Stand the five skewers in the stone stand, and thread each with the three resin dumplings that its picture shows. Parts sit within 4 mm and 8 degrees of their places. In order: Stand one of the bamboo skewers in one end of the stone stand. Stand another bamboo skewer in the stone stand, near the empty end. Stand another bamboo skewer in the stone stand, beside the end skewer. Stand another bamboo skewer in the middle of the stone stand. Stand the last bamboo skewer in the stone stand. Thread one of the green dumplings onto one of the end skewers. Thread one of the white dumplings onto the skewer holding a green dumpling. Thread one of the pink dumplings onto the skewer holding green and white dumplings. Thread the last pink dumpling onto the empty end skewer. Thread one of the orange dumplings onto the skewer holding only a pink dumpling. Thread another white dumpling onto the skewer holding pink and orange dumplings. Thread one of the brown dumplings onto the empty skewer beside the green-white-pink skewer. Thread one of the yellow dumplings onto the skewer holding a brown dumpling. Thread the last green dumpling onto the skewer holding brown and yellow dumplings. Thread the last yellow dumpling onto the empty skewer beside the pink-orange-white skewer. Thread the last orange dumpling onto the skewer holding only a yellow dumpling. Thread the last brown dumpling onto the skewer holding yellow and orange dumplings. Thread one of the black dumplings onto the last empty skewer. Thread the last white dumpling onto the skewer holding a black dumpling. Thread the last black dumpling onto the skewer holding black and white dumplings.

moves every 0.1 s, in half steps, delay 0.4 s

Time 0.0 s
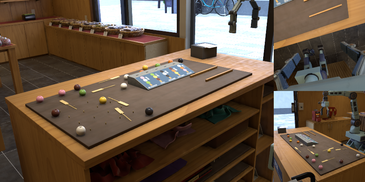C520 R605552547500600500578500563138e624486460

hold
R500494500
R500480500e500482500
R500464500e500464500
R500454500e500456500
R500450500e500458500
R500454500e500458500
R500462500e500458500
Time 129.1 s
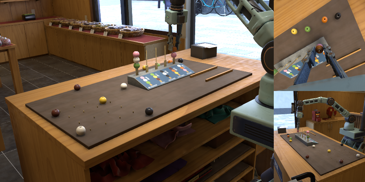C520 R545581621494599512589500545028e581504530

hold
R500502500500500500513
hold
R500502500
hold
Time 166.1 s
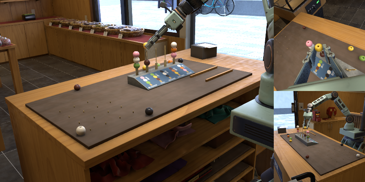C520 R512569589427568504506501600026e612488520

R499534501
R500532500
R500526500
R500518500
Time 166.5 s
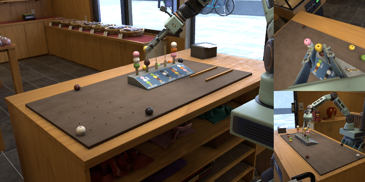C520 R512574589427568504506501600026e612490522

R500512500
R500508500
R500506500
hold
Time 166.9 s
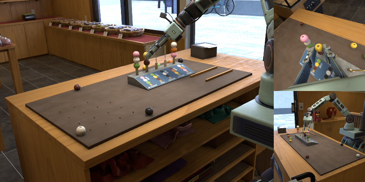C520 R512581589427568504506501600026e613493526

hold
hold
R500502500500500500510
R500502500500500500508
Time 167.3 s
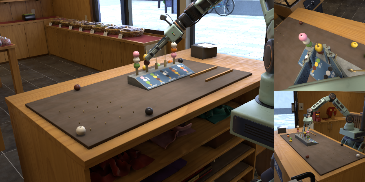C520 R512583589427568504506501600026e613494527

hold
hold
R500488500
R500470500
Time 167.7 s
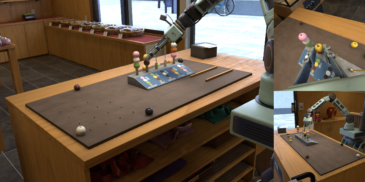C520 R512583589427568504506501600029e613494527

R500450500
R500436500
R501432504503494494500
R504434513508486486500
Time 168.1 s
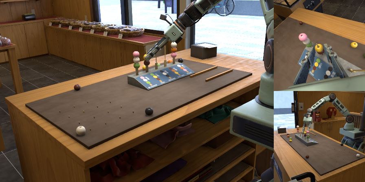C520 R512580589427568504506501600035e613492525

R507446527514480480500
R513462541519472471500
R518482554524468467500
R518500556525466466500
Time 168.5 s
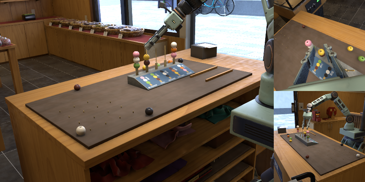C520 R512568590429571503503499600035e611488521

R518510556524466464500
R512520556524468464500
R509530556526466464500
R508538555525466466500
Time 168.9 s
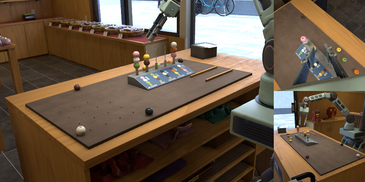C520 R516561599446584501480486597035e602491523

R506546554525466466500
R503554551525468466500
R505558552526466464500
R508562552526466464500
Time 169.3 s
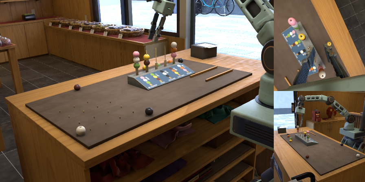C520 R519567613473596508448479583035e585506533

R509566551525466466500
R511564549526466467500
R512564548525468469500
R510560541524470470500
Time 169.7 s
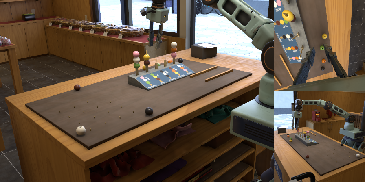C520 R521578623492598519426481565035e575516535

R509552531519476474500
R506534517514484483500
R504520507506490491500
R501508501503496497500
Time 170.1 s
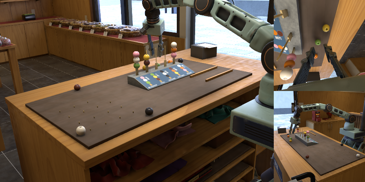C520 R523592633510592537410492542035e568523535

hold
hold
hold
R500510500500500500506
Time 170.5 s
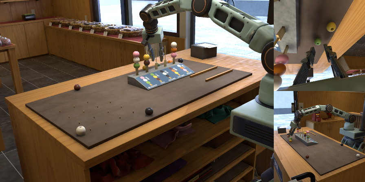C520 R524598636515588546405500531035e565524534

R500520500
R500528500
R501528501
R500524500
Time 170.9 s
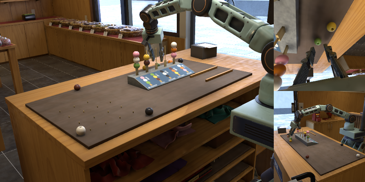C520 R524599636515587546405500532035e565523534

R500520500
R500514500
R500506500
hold
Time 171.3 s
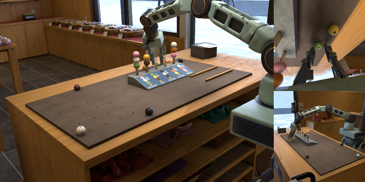C520 R524604636515587546405500532035e565525534

hold
R500500500500500500483
hold
hold
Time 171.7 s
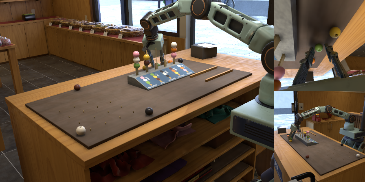C520 R524607636515587546405500532041e565526535

hold
hold
hold
R499490499500500500493
R499470496500500500504
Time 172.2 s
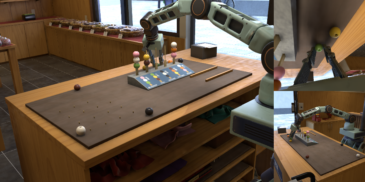C520 R524607636515587546405500532028e565526535

R497446486500502500500
R491424469500504500500
R485412452500506500500
R482412438499506499500
R481420431497508500500
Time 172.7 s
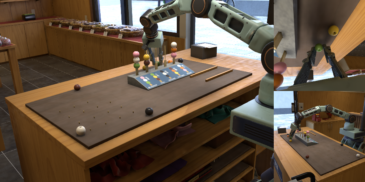C520 R524602636516587546405500532028e565525534

R478422425497508500500
R476426424499510499500
R474428421500512500500
R471438416500514500500
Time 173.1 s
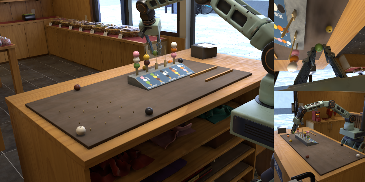C520 R521584625517587546407500535028e565512527

R466452411499514499500
R462470410499516499500
R462490410499516499500
R469508425499514499500
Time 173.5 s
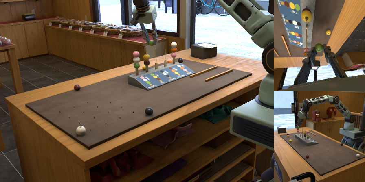C520 R515568608520587544410499543028e565501517

R478516451
R490516476499504501500
R497508492
hold
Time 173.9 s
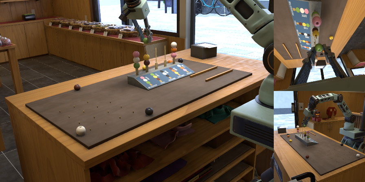C520 R507563588526587542415500552028e561496507

hold
R503502508
R509504517
R512508522
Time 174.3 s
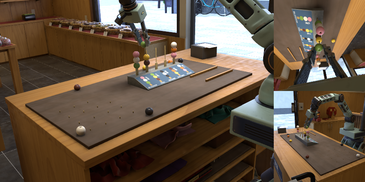C520 R505565583526588540417500555028e559495505

R512510520
R507514513
R504516507
R501520504
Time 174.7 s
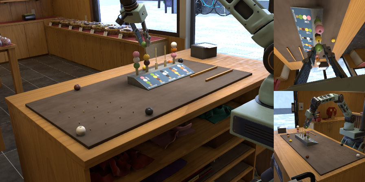C520 R506566586526588540417500555028e559496506

R501522501
R500520500
R500518500
R500516500
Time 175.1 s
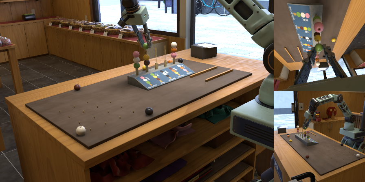C520 R508569588526588540416500555028e560497507

R500514500
R500508500
hold
hold
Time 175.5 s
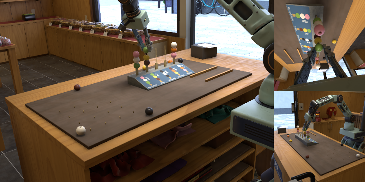C520 R508573588526588540416500555028e559497508

hold
R500500500500500500513
hold
hold
hold
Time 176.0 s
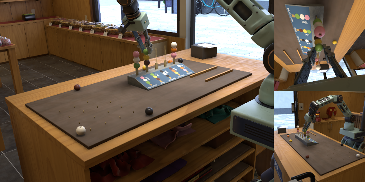C520 R508575588526588540416500555028e559498508

R500492500
R499476499
R499462504500498500500
R499460513500492500500
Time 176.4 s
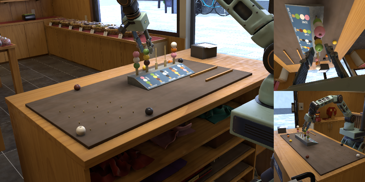C520 R508575588526588540416500555041e559498508

R502472533500484500500
R501490557500476500500
R494514575500470500500
R488536584501468499500
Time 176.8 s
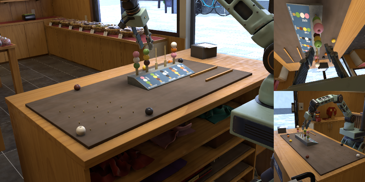C520 R507569589526588541416500554041e559497508

R487552579501470499500
R488562578500472500500
R495568574501476501500
R499574569501480501500
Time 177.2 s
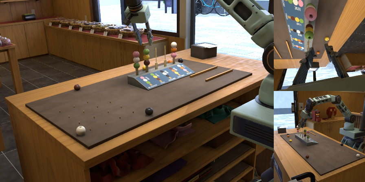C520 R507569602518588545407500537041e561499512

R502572561501482501500
R506572556501482501500
R506558542501486501500
R503542525501490501500
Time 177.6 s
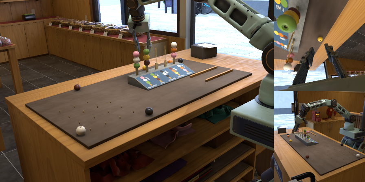C520 R506584620509588547402501517041e561513524

R500524511
R500508503
hold
hold
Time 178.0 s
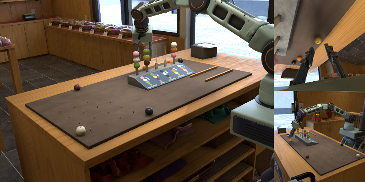C520 R507596629504588548400500508041e562520530

R500510500
R500520500
R501528499
R501528499
R500526500
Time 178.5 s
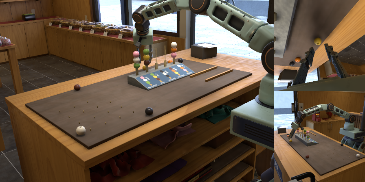C520 R507598630503587549400500506041e562521531

R500522500
R500514500
R500506500
hold
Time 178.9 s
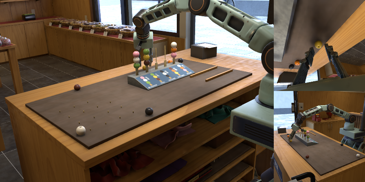C520 R507603630503587549400500506041e562522531

hold
hold
R500500500500500500482
hold
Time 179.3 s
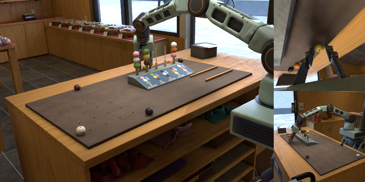C520 R507607630503587549400500506041e562524532

hold
hold
hold
hold
R500490500500500500495
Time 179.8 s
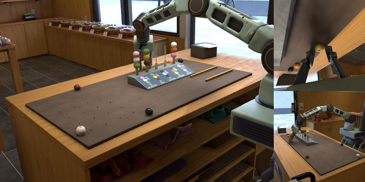C520 R507607630503587549400500506031e562524532

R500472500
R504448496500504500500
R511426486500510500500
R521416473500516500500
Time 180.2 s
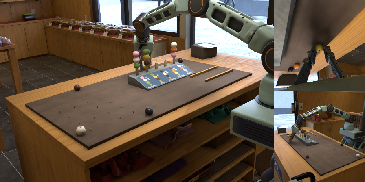C520 R507607630503587549400500506027e562524532

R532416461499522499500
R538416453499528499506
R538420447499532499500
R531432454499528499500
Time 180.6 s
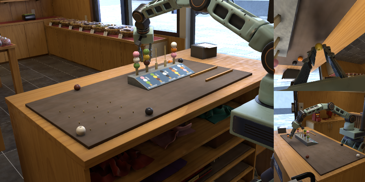C520 R509594628505587549401500511027e563519530

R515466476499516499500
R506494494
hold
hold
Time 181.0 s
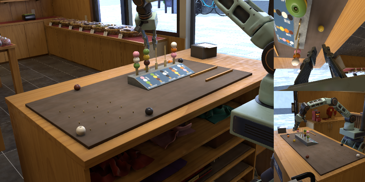C520 R516576618515587547405500531023e565505522

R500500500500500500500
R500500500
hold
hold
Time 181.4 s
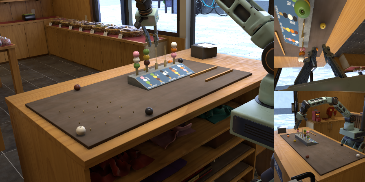C520 R517573616517587545406500535023e565503520

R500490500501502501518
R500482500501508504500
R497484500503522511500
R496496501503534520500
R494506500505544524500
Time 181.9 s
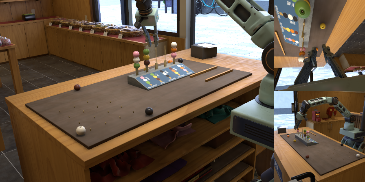C520 R517573616517587545406500535023e565503520

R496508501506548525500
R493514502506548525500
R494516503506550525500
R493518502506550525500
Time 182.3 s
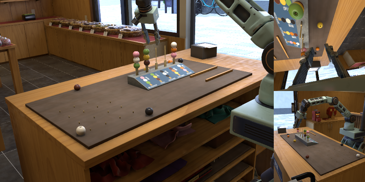C520 R517571616517588544413492549041e565503520

R494518500505550524500
R494518500505550524500
R493518502505550524500
R493520502505552524500
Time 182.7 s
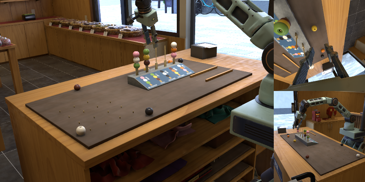C520 R516574616516589542440474576041e563506520

R494520503505550524500
R494518503505550524500
R496518501505550524500
R494518500503552523500
